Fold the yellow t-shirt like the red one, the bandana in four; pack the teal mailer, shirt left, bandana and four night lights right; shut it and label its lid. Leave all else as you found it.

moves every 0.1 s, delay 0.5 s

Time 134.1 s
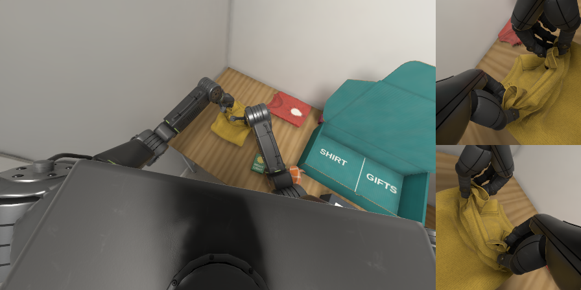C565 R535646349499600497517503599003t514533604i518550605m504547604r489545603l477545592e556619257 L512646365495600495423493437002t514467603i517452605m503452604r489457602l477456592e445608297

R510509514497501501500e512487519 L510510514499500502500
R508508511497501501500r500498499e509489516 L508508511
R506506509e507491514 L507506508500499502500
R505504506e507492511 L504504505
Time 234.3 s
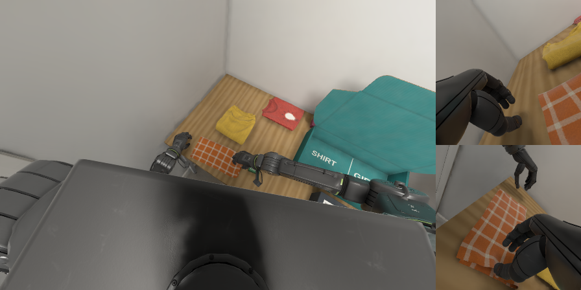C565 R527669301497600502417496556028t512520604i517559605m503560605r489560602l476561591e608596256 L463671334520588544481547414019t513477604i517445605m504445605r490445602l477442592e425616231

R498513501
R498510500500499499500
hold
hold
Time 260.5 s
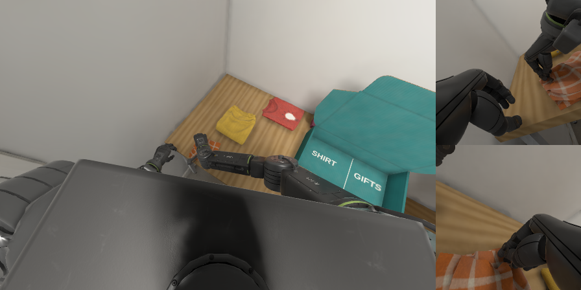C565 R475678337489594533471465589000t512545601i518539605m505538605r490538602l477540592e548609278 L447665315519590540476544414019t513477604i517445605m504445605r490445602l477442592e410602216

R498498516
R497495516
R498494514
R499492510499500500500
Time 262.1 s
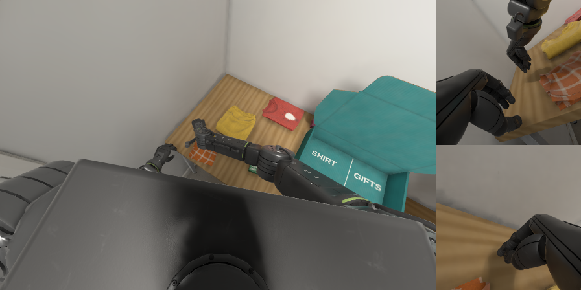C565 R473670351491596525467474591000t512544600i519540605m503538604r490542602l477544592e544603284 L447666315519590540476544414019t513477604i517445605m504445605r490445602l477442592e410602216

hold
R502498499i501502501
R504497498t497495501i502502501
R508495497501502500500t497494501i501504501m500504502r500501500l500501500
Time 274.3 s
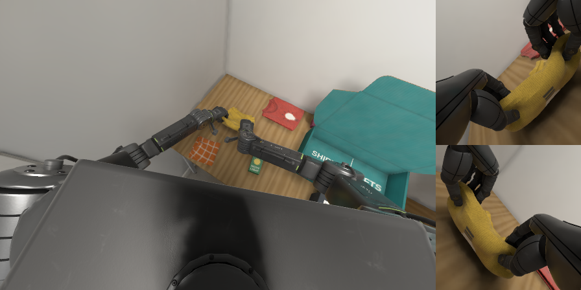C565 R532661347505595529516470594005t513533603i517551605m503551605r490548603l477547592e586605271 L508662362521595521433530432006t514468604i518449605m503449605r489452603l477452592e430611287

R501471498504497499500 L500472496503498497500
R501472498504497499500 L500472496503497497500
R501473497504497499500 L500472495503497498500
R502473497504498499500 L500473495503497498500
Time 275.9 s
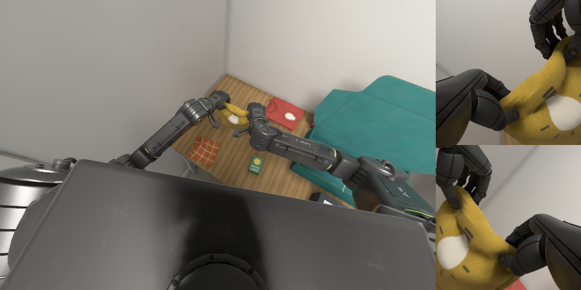C565 R534626345501589546504454589005t513533603i517551605m503551605r490548603l477547592e600594270 L509626356528589536447546429006t513468603i518449605m503449605r489452603l476453592e427614278

R503482479504494500500 L500482473503494498500
R502484479504495500500e514489489 L500484474503495498500
R502486481503495500500 L500486475502495499500
R502488483502496500500 L500488478502496499500
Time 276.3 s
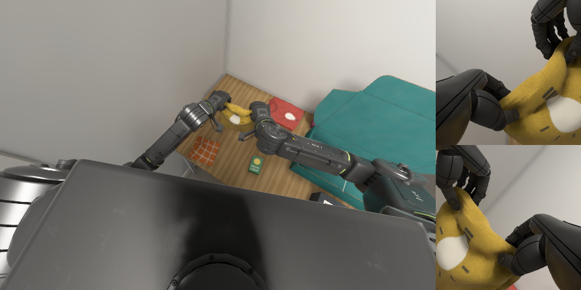C565 R535619340498587549498450587005t514533603i517551605m503551605r490548603l477547592e605591267 L509619350527587541453549427006t513468603i518449605m503449605r489452603l476453592e429617272

R501490486502496500500 L500490481502496499500
R501492488 L500491485502497499500
R501494490501498500500 L500494488
R500495493501498500500 L500495491
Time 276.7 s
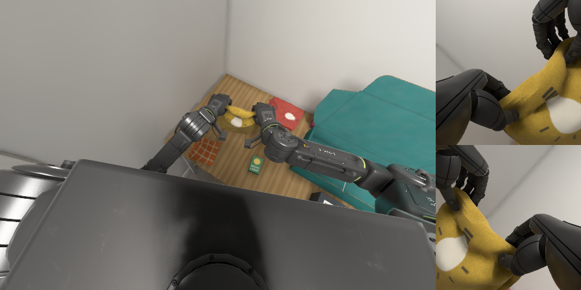C565 R536614334495585553492447584005t514534603i517551605m503551605r490548603l477547592e610588263 L509614342526585546459553426006t513468603i518449605m503449605r489452603l476453592e432620265

R500497495 L500497494500499500500
hold
L499499498
hold
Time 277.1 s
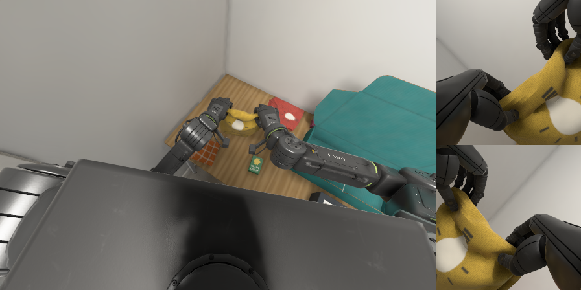C565 R536610329492583555489445583005t514534603i517551605m503551605r490548603l477547592e614586260 L509610336525583549462555425006t513468603i518449605m503449605r489452603l476453592e435622258

hold
hold
R499499499
R498499499 L498499499
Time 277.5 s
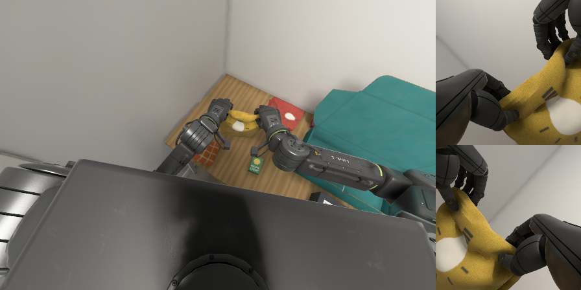C565 R537610328492583555488444582005t514534603i517551605m503551605r490548603l477547592e615585259 L510610334524583549463555425006t513468603i518449605m503449605r489452603l476453592e436622257

hold
R498499499
hold
hold
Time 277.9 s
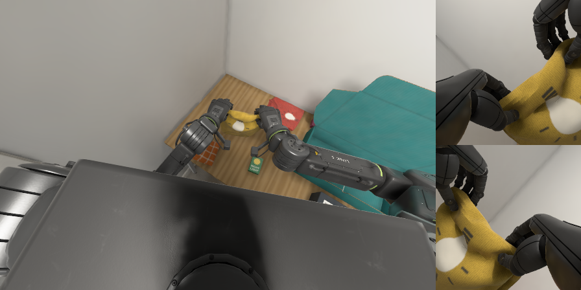C565 R537610328492583555488444582005t514534603i517551605m503551605r490548603l477547592e615585259 L509610334524583549463555425006t513468603i518449605m503449605r489452603l476453592e436622256

hold
hold
R499496499 L499496499501500499500
R499493500501500500500 L499493500
R500489501 L500489500502500499500
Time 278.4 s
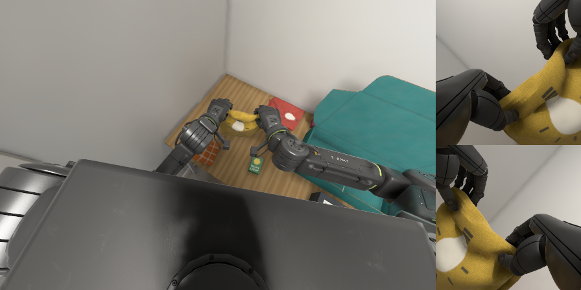C565 R536609328492583555488444582005t514534603i517551605m503551605r490548603l477547592e615585259 L509610334524584549463555425006t513468603i518449605m503449605r489452603l476453592e436622256

R500488501502500500500 L500488501502500499500e501500509
R500488501 L500488501
R500490500 L500489501502500499500
R499493500501500500500
hold
R499498499 L499498499
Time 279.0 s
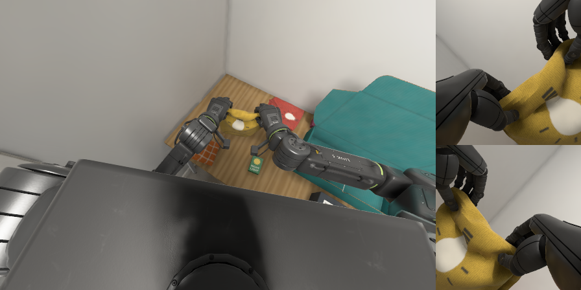C565 R536607328491583556488444582005t514534603i517551605m503551605r490548603l477547592e615585259 L509607334525583550464556426006t513468603i518449605m503449605r489452603l476453592e436622257

hold
hold
hold
hold
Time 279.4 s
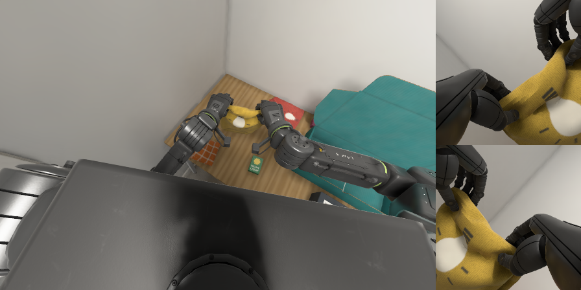C565 R536604329491582557488443581005t514534603i517551605m503551605r490548603l477547592e615583260 L510604335526582552464558427006t513468603i518449605m503449605r489452603l476453592e437622259

B500497498
B500488492
B499477484
B498466476
B498457470
B498449464
B497443460
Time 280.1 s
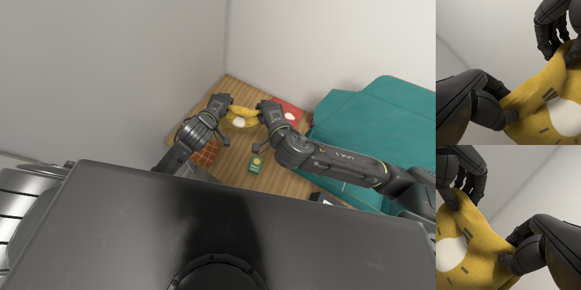C565 R537604329492582557488443581005t514534603i517551605m503551605r490548603l477547592e615583260 L510604335526581552464558427006t513468603i518449605m503449605r489452603l476453592e437622259

B496439457
B496437456
B496437455
B496438456
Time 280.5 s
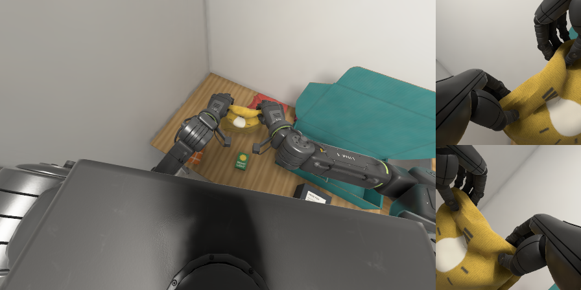C565 R537604329492582557488443581005t514534603i517551605m503551605r490548603l477547592e613583261 L510604335526581552464558427006t513468603i518449605m503449605r489452603l476453592e435622259

B497442459
B497448464
B498456469
B498465476
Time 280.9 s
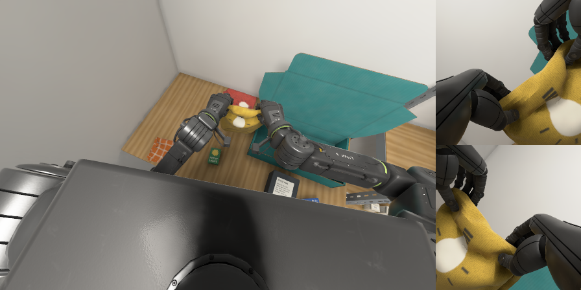C565 R536604329491582557488443581005t514534603i517551605m503551605r490548603l477547592e611583262 L509604335526581552464558427006t513468603i518449605m503449605r489452603l476453592e433622259

B499476483
B499487490
hold
hold
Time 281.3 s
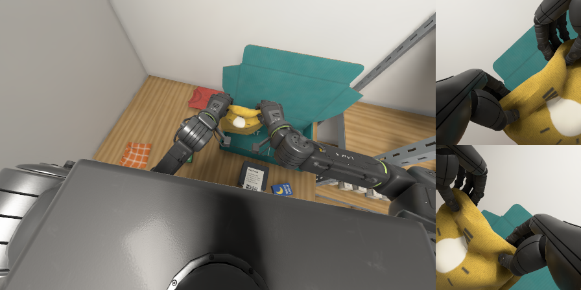C565 R536604329491582557488442581005t513534603i517551605m503551605r490548603l477547592e611584262 L509604335526582552464558427006t514468603i518449605m503449605r489452603l476453592e432622259

hold
hold
hold
hold
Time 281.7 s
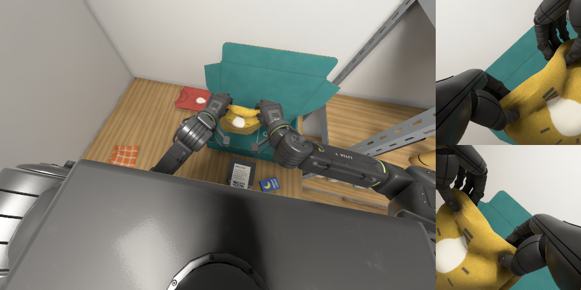C565 R535604329491582557488442581005t513534603i517551605m503551605r490548603l477547592e613584261 L508604335526581552464558427006t514468603i518449605m503449605r489452603l476453592e434622260

hold
hold
hold
hold
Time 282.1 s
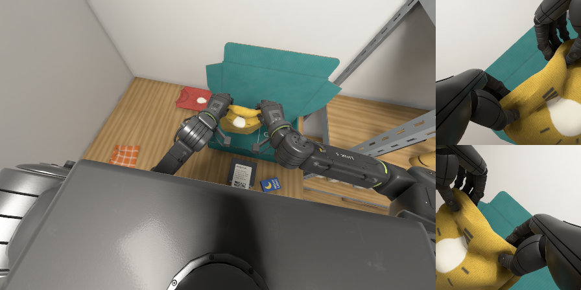C565 R537604329491582557488443581005t513534603i517551605m503551605r490548603l477547592e616583260 L510604335526581552464558427006t514468603i518449605m503449605r489452603l476453592e437622259

hold
hold
hold
hold
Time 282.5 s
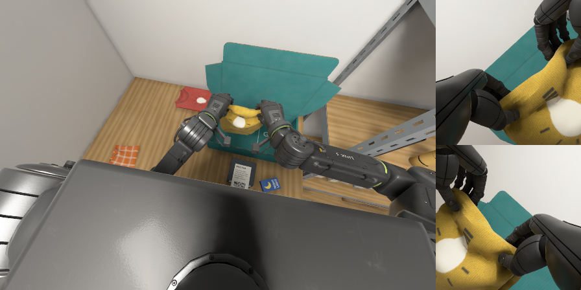C565 R536604329491582557488443581005t513534603i517551605m503551605r490548603l477547592e615583260 L510604335526581552464558427006t514468603i518449605m503449605r489452603l476453592e437622259

hold
hold
hold
B493500500
